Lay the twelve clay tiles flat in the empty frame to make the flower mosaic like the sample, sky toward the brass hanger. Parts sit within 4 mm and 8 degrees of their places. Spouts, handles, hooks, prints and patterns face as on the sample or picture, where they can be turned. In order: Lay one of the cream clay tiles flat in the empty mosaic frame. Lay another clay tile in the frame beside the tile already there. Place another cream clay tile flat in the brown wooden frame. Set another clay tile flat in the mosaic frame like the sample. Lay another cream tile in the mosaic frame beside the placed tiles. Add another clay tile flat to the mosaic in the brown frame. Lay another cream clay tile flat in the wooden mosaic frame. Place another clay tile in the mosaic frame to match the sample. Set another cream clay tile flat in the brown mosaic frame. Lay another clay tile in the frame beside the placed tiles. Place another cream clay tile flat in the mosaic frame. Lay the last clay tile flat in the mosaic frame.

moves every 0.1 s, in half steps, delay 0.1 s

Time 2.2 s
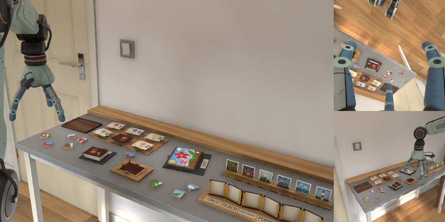C521 R411594478501600500412501547142t500418647i571541647m429541647e422510394

hold
B503502500
B511506500
B522511500
B534516500
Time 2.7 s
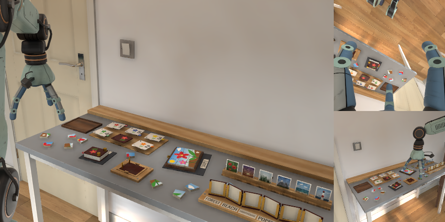C521 R411594482501600500412501547142t500418647i571541647m429541647e422510399

B543521500
B550525500
B554528500
B557529500
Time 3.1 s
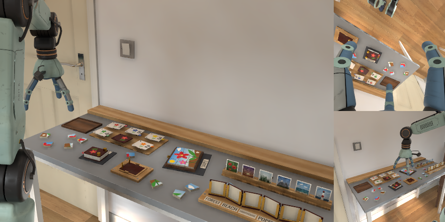C521 R411594506501600500412501547142t500418647i571541647m429541647e422510422

B558529500
B556528500
B551526500
B545523500
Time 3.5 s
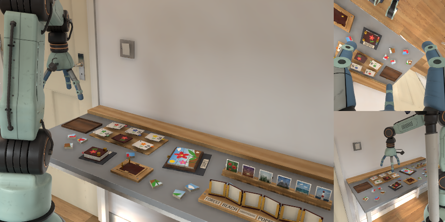C521 R412595530501600500412501547142t500418647i571541647m429541647e423510443

B537518500
B528514500
B517508499
hold
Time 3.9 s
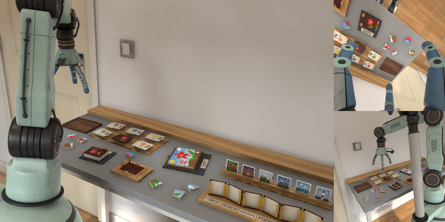C521 R413595548501600500412501547142t500418647i571541647m429541647e424510464

hold
hold
hold
hold
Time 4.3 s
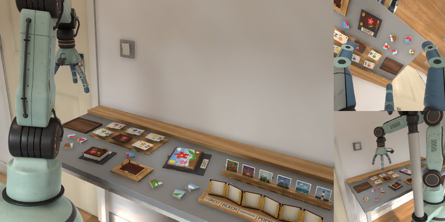C521 R413594547501600500412501547142t500418647i571541647m429541647e424510464

hold
hold
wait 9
Rt500507500i494497500m506497500
R500500503500498503500t500512500i490494500m510494500
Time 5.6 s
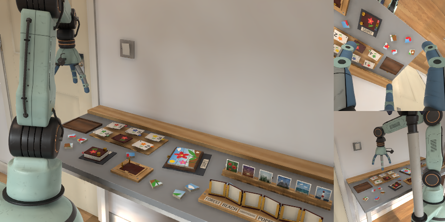C521 R413594547501600500412501547142t500420647i569540647m431540647e424510464

R498500507t500511500i490494500m510494500
R498502510500498500500t500509499i491495499m509495499
R495508512500496500500t500506500i491495500m509495500
R493514514500496500500t500505500i490495500m510495500
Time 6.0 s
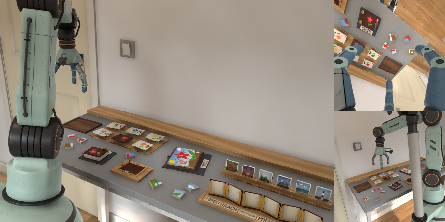C521 R412595549500600500411500545117t500433647i557533647m443533647e423511465

R494522515500496500500t500505500i490494500m510494500
R494528515500494500500t500507500i490494500m510494500
R494534515500494500500t500508500i490494500m510494500
R494538515502496499500t500508500i490494498m510494498
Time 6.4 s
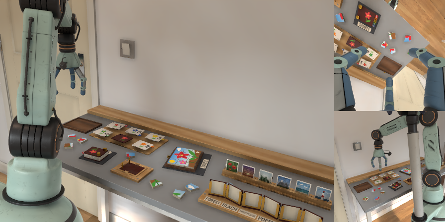C521 R411601552500600499409500541091t500442647i544525647m456525647e423511471

R494538515502496499500t500508500i490494494m510494494
R494536515500494500500t500509500i490494490m510494490
R494538515t500509500i490494488m510494488
R494538515501496502500t500512494i496498494m504498494
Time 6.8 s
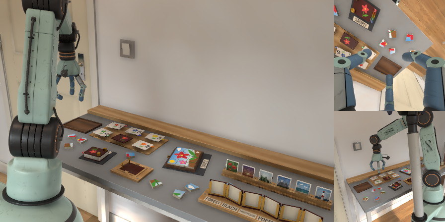C521 R409609556500600499408501538062t500453647i530517637m470517637e422513477

R494538515501494502500t500512490i497498496m503498496
R494538515500494500500t500512488
R494538515500496500500t500509496i495497497m505497497
R494538515502496499500t500509500i488493493m512493493
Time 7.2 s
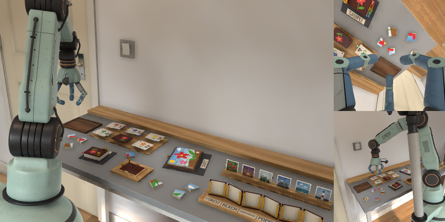C521 R408617559500600499406500535048t500467636i528516633m472516633e421514482

R494538515502494499500t500498503i501500500m499500500
R493538514t500498496
R494538515501496502500t500497496
R494538515501494502500i503502501
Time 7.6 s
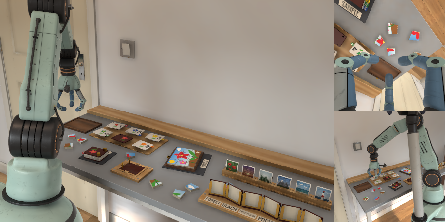C521 R407625562500600500405500532044t500468635i526514632m474514632e420517488

R494538515500494500500t500500498m499501500
R494538515500496500500
R494538515500496500500
R494538515500496500500
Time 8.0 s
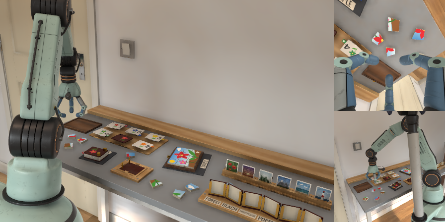C521 R406635566500600500404500528047t500468632i527516633m473516633e419520497

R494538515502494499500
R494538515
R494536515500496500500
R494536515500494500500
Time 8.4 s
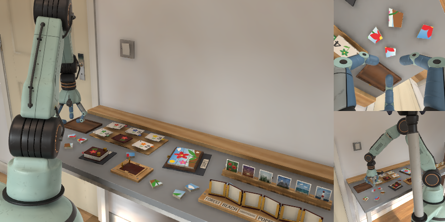C521 R404643569500600500403500524047t500468632i527516633m473516633e418524504

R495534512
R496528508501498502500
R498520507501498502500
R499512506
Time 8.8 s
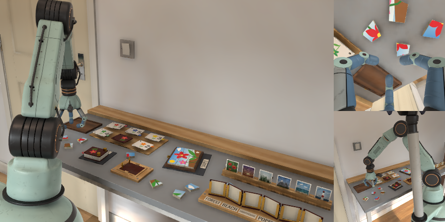C521 R403649571500600500402500522047t500468632i527516633m473516633e417527508

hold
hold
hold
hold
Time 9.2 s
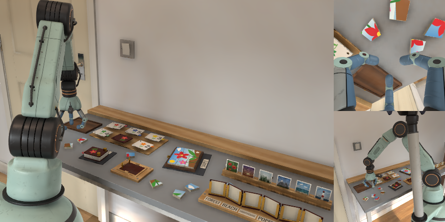C521 R403650571500600500402500521047t500468632i527516633m473516633e417528509

R493500495
R483500488500498500500
R466500481
R453502474500498500500
R447510471500496500500
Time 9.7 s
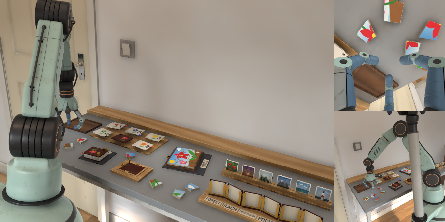C521 R398650568500600500402500520047t500468632i527516633m473516633e414527507

R449516469
R463518476500498500500
R477514488
R489508493
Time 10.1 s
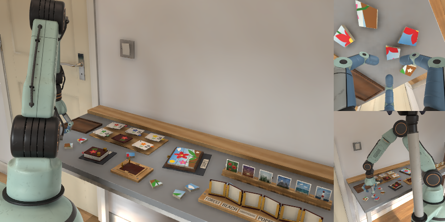C521 R389652563500600501402500519047t500468632i527516633m473516633e411527507

hold
hold
hold
R501506502t500501500i498499499m502499499
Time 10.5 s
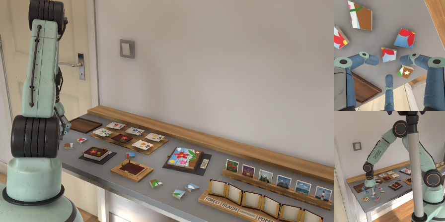C521 R388653562500600501402500518047t500468632i527516633m473516633e411527507

R500512503t500502500i497498499m503498499
R500520503t500500501i499499500m501500500
R500524500t500501499i498499499m502499499
R500520500t500501500i500500501m500500501
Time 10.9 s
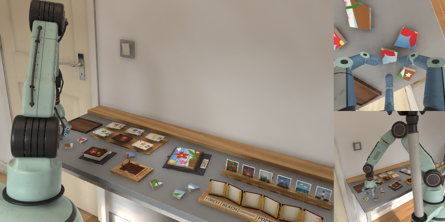C521 R388657563500600500402500518044t500469633i526514632m475515632e410529510

R500510500t500501500i497499500m502499500
Ri498499499
Ri501501500m500500501
Rt500506500i496498501m504498501
Ri497498501
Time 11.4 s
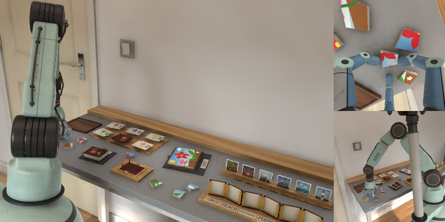C521 R388659563500600501402500518041t500470633i524514632m476514633e410529511

Rt500505500i496498500m505497500
Rt500499500i499499499m501499499
Rt500500499i497497498m502499498
R500502500
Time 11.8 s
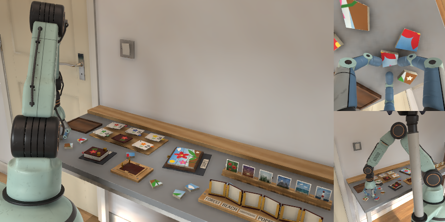C521 R388658563500600501402500518034t500474633i522514633m480512633e410529510

Rt500503499i497497499m502499499
hold
hold
R500490500
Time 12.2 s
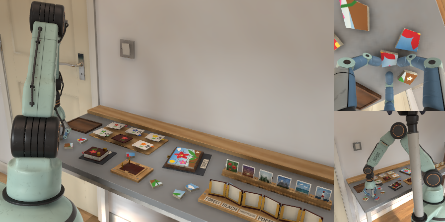C521 R388659563500600501402500518033t500474633i521513633m482511631e410529511

R498478501
R501462507500496500500
R507456518500490500500
R514468535500480500500
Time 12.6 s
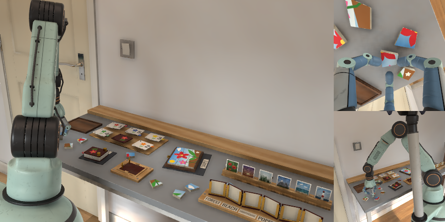C521 R388654563500600501401500517032t500474633i521513633m482511631e411528508

R519482554500470500500
R525494578499458498500
R531500594500448500500
R534502601500444500500
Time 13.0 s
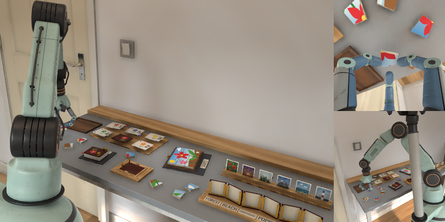C521 R392649575500600500400500495032t500474633i521513633m482511631e412530511

R533500600502444499500
R529500585503452500500
R523500569503462500500
R515504547502474499500
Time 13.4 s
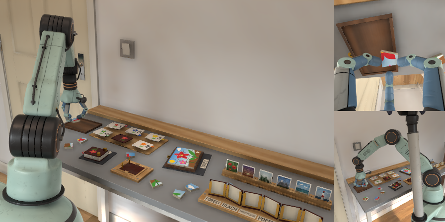C521 R399649596500600499410500457032t500474633i521513633m482511631e413541523

R508508529502484499500
hold
R501502502500498500500i498496498
hold
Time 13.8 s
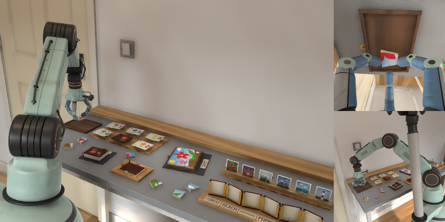C521 R401650603500600500417500445032t500474633i521513633m482511631e413546527

R500500500
R498502501
R497516503
R495530504501502502500
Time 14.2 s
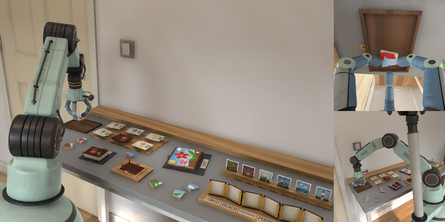C521 R401651603500600500417500444032t500474633i522513633m482511631e413547528

R495530504
R498520501
R500510500
R500508500
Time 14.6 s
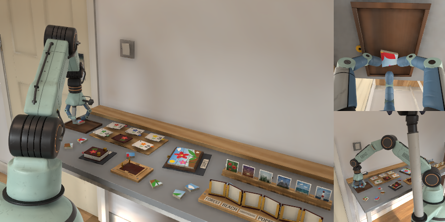C521 R400656603500600500416500445032t500474633i522513633m482511631e413549529

R500506500
R500504500t500502499i498497499
Rt500501500i499499500
Rt500499500i501501500m499501500
Rt500496500i503502500m497502500
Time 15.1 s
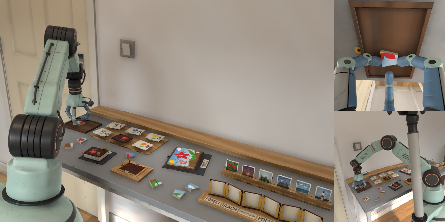C521 R400657603500600500416500445032t500474633i522513633m482511631e413550530

Rt500495500i504502500m496502500
Rt500497500m495503501
Rm495502501
Rt500501499
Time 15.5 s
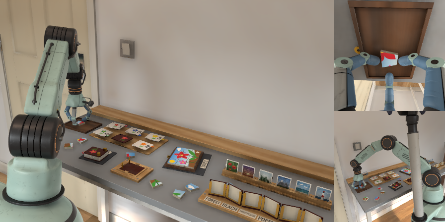C521 R400657603500600500416500445041t500470633i525515633m478513631e413550530

Rm498501501
Rt500501500
Ri500499499
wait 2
R500488500
R502474499t500498500i502501500m498501500
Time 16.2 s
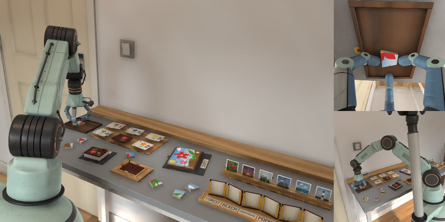C521 R400656603500600500416500445042t500471633i525514632m475514633e413549529

R508456494500504500500
R517448486500512500500m498501500
R537456472500524500500
R554476458499536498500
